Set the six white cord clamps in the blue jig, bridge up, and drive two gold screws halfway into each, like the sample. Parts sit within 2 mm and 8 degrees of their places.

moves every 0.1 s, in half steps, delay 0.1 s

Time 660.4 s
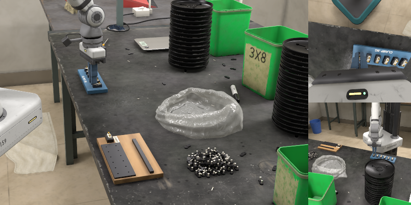C524 R453643614501600500468500595004e402516577

R499504507500616500500
R501504506500616500500
R504504505500610500500
R502504504500570500500
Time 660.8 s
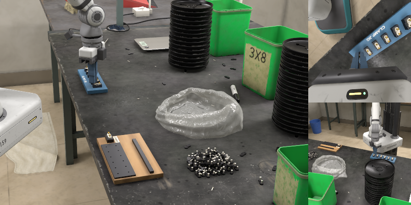C524 R453644615501600500548500588004e402517578

R502504501500528500500
R500504500
hold
hold
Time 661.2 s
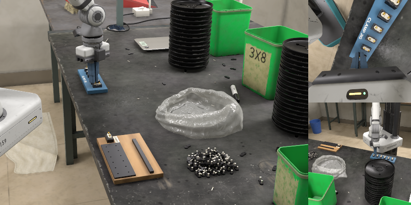C524 R454644615501600500566500575004e403517578

R500502500
R500500500502500501510
R500500500502500501506
R500500500500500500500
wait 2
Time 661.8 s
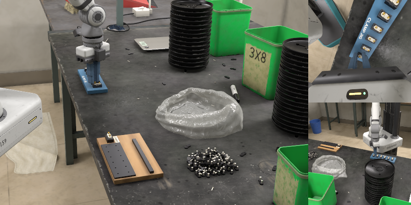C524 R454644615500600500566500576010e403517578

hold
R498500499500492500500
R497500498500456500500
R498498496500416500500
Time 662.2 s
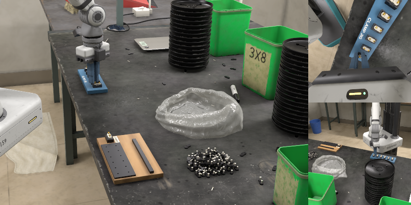C524 R453644615500600500561500579009e402517578

R499498494500396500500
R499498492500392500500
R501500493499390502500
R502500494499390502500
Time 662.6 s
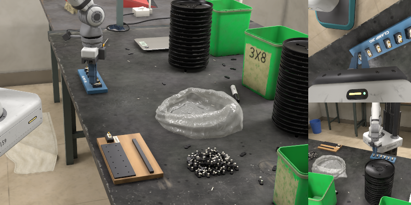C524 R453643614500600500491500600009e402516577

R504500495500390500500
R502500494502390501500
R504500495502392501500
R507500498500398500500
